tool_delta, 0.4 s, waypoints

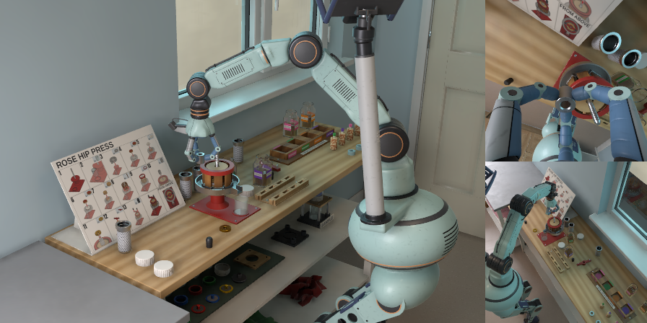R -131 848 2013, 0 100 0, 60 0 80, 22, tips 0 -20 132, 16 9 132, -17 9 132. Base. Camera 1041, 0 39 92, 100 -1 0

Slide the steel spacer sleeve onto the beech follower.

R488565467500500505486t500505497i492496495m509496495
